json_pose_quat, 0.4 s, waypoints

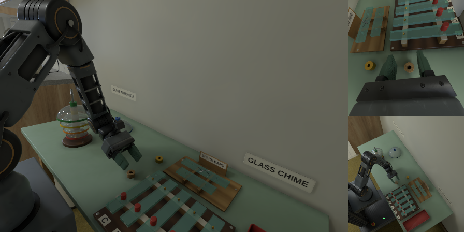R 393 -31 66, 9 -86 -50, -99 -10 0, 49. Camera 84 -444 439, 73 58 -36, 64 -76 8
{"arm": {"position": [0.393, -0.031, 0.066], "rotation": [0.334, 0.643, -0.582, 0.370], "gripper": 0.049}}

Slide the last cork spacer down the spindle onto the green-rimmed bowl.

{"arm": {"position": [0.393, -0.031, 0.024], "rotation": [0.334, 0.644, -0.581, 0.370]}}
